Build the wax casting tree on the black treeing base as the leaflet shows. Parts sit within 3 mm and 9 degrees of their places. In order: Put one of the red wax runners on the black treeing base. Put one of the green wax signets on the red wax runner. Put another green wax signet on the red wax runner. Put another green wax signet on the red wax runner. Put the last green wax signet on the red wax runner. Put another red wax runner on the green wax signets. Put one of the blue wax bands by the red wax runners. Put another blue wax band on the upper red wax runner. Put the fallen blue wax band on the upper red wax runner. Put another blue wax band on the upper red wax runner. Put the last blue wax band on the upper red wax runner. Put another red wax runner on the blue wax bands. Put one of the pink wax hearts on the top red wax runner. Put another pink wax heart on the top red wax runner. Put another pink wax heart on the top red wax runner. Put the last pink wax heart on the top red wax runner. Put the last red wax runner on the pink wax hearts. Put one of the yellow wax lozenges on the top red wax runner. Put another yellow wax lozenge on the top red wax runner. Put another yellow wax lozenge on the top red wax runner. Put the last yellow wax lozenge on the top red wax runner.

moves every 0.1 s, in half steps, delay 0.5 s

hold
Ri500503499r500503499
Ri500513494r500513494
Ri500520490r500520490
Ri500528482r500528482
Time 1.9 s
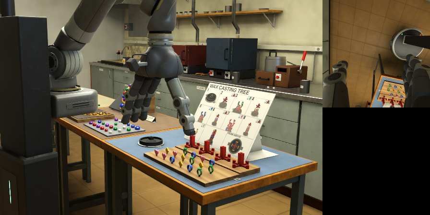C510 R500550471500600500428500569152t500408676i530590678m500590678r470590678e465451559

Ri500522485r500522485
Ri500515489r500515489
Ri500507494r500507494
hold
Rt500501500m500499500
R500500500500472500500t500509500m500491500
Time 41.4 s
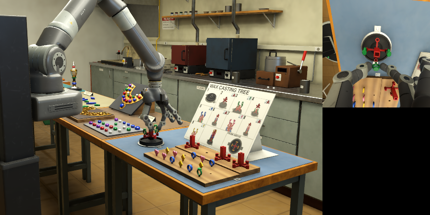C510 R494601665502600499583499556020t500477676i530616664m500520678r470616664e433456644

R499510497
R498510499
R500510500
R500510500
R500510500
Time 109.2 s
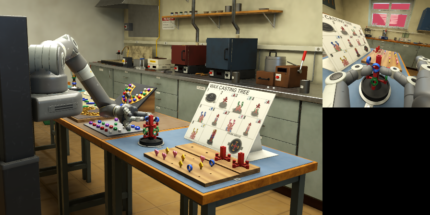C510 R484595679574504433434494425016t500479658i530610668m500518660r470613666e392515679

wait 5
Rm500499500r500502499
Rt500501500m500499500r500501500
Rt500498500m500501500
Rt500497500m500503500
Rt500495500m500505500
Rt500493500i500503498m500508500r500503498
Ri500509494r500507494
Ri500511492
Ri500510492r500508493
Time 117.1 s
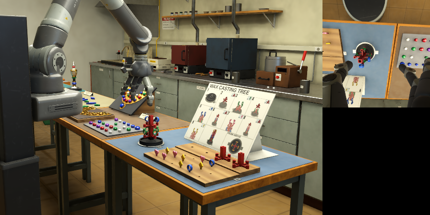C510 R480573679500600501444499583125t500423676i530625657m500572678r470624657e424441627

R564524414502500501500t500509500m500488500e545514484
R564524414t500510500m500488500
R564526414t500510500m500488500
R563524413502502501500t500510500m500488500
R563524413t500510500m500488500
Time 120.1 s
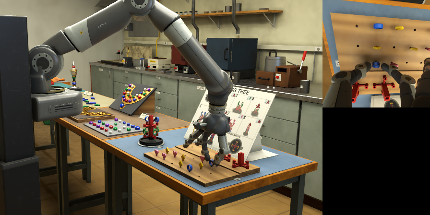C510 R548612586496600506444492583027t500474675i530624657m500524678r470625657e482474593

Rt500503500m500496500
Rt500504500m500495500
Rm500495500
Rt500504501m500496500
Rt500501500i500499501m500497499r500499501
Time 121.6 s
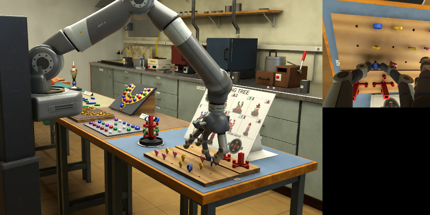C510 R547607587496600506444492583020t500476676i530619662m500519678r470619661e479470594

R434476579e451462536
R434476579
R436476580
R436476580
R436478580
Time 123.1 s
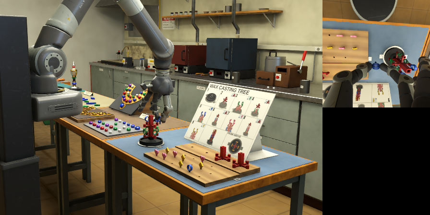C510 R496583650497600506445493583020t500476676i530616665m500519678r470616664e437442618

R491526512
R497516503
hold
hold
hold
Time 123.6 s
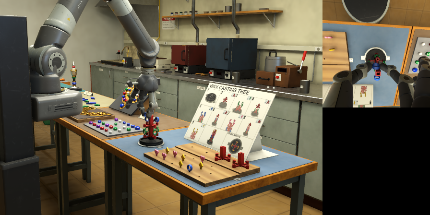C510 R483586667496600506444493583020t500477676i530616665m500519678r470616664e432443625

R500504500497500497500
R499506502493500495500
R497508503495500496500
R499510502
R501512498
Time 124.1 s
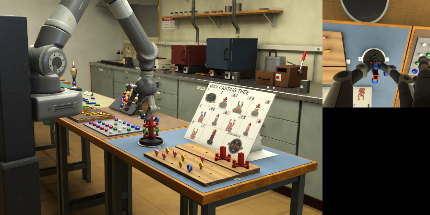C510 R482588667496600507444492583020t500477676i530616665m500519678r470616664e433444626

R501512498
R500510500
R500506500
hold
hold
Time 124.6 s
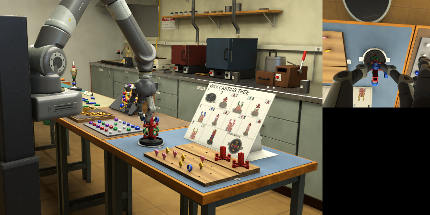C510 R482591667499600504444496583020t500476676i530616665m500519678r470616664e432445629

R499500502
hold
hold
hold
hold
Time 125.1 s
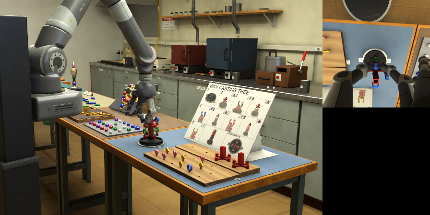C510 R482592667499600504444496583020t500476676i530616665m500519678r470616664e433446629

hold
hold
hold
hold
hold
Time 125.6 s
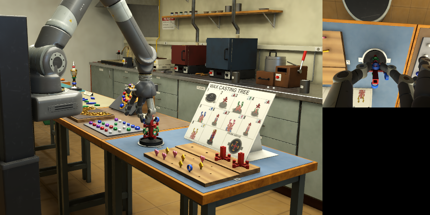C510 R482592667499600504444496583020t500477676i530616665m500519678r470616664e433446629

hold
Rt500502499
Rt500501500m500499500
R500498500t500499500m500501500
Rt500498500m500502500
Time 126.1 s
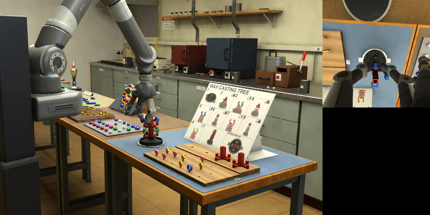C510 R482592667499600504444496583020t500477676i530616665m500519678r470616664e433446629

R500496500t500497500m500503500
R500494500
R501490498t500499500i500503498m500503500r500503498
R501482498i500506495r500506496
R502472494i500507494r500507495
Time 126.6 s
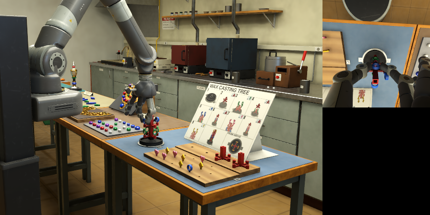C510 R482592667499600504444496583022t500476676i530616665m500521678r470616664e433446629

R509464478r500505496e484482481
R520460454i500505496r500503497
R532474431
R541492413498500499500i500504496
R545508408r500504497
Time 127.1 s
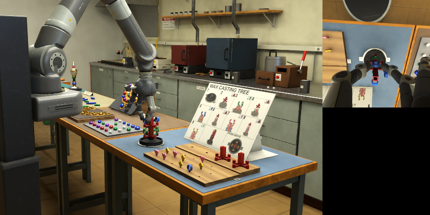C510 R482588667499600504444496583027t500474676i530619662m500524678r470622660e431443627

R543514407
R542520405r500503497
R543520407
R543520407
R543520407e536514480
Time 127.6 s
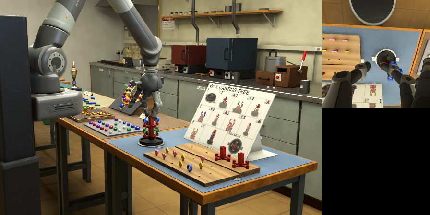C510 R491583648499600503444497583027t500474676i530624658m500524678r470622660e433439618

R543522407498500499500e538516481
R543520409
R543520407498502499500
R543520407
R543522409498500499500
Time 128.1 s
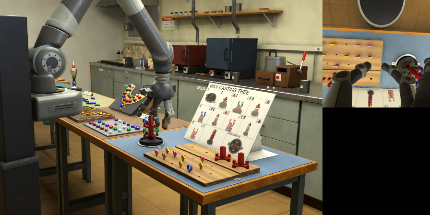C510 R503588622499600503444497583027t500474676i530624657m500524678r470625657e443442610

R543522409
R543524409
R540528410
R536532422e540532469
R529532438e537530476
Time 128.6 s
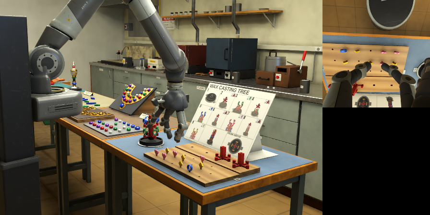C510 R516595594499600502444497583027t500474676i530624657m500524678r470625657e456447600

R517530462e526524482
R509524482499500497500e517516490
R502514494
hold
hold
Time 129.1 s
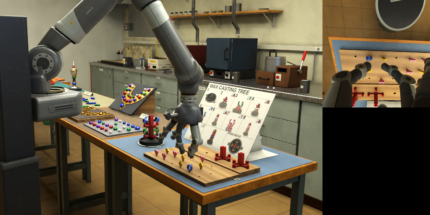C510 R525602574499600502444497583027t500474676i530624657m500524678r470625657e468455590

hold
R503512499
R503524499
R501528498
R500526500e514514493
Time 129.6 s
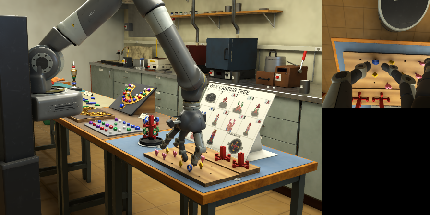C510 R526606572500600502444498583027t500474676i530624657m500524678r470625657e470458589

R499518502e509510488
R499512502e504506489
Re501502492
hold
hold
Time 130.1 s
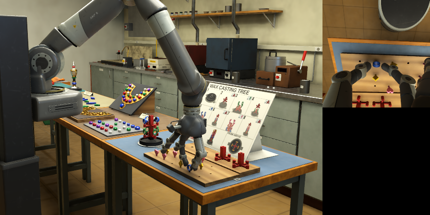C510 R527612572500600502444498583027t500474676i530624657m500524678r470625657e473461588

hold
Rt500505500m500495500
hold
Rm500495500
Rt500501500m500497499r500499501
Ri500496503r500496504
Rt500502499i500495505m500495498r500494505
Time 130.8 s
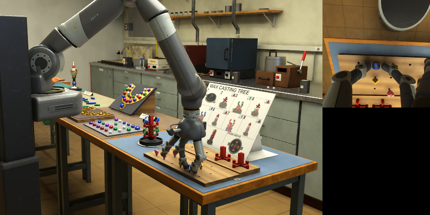C510 R527613572500600502444498583026t500474676i530624657m500524678r470625657e474462586

R500492500t500503499i500495504m500496499
R500478500i500495504r500497502
R495464513497508501500r500497502
R486452535497520501500i500497502r500497502
R481450559500530500500
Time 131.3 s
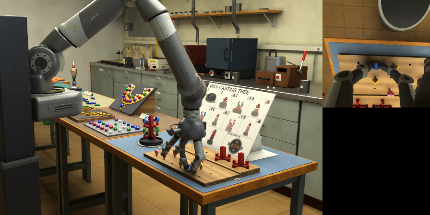C510 R527613572500600502444498583020t500477676i530623658m500520678r470623658e474462586

R473460573500536500500
R472470577500538500500
R472478581499536502500
R473482580499536502500
R474486576500538500500
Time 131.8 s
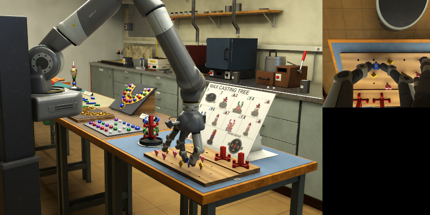C510 R525604577500600501453499588020t500477676i530616663m500520678r470617663e467455592

R473486573500538500500
R473486573501536503500
R476486572501536503500e465496551
R476486570500536500500
R473486573500536500500
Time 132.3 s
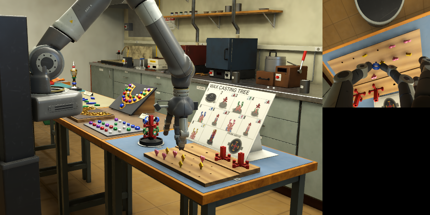C510 R517597600501600501491499600020t500477676i530616664m500520678r470616664e456449607

R474486571500538500500
R476488572500538500500
R475488574500536500500
R472486575500536500500
R472486575500536500500
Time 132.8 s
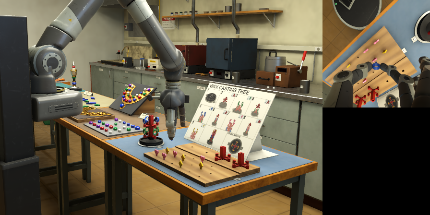C510 R510593618500600501523499597020t500477676i530616664m500520678r470616664e446448620

R473486580500536500500
R472486581500538500500e454510544
R471488583502536501500e454512544
R470494581502532501500
R477502564500526500500
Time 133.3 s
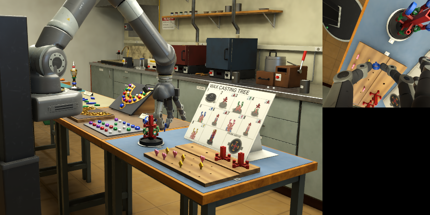C510 R502589641501600500559499581020t500477676i530616664m500520678r470616664e435448631

R486510540500516500500
R495512517
hold
R500502500
hold
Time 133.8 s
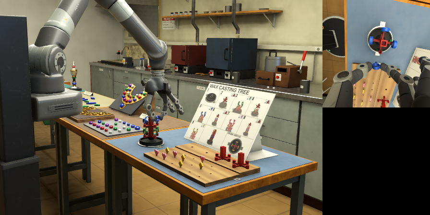C510 R495587661501600500580499560020t500477676i530616664m500520678r470616664e423451643

hold
R500502500501502498500
R498506499
R497508501
R499510502
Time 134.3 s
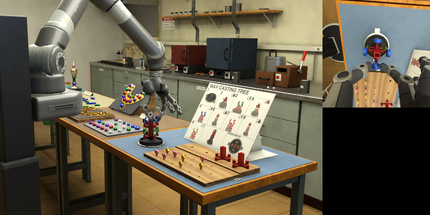C510 R494588665501600500583499556020t500477676i530616664m500520678r470616664e423453644

R502512501
R500510500
R500508500
R501506498
R503504499
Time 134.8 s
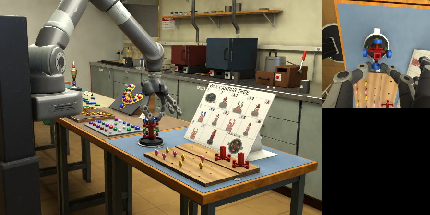C510 R494590665502600501583498556020t500477676i530616664m500520678r470616664e423453645

hold
hold
hold
hold
hold
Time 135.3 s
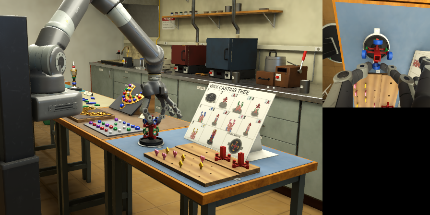C510 R494592665502600501583498556020t500477676i530616664m500520678r470616664e424454646

Rt500501500m500499500
R500498500t500499500m500499500
R500496500t500498500m500501500
R500496500t500497500m500503500
R500494500t500497500
R500490500t500498500i500501499m500503500r500501499
R501482496500498500500i500505496r500505497
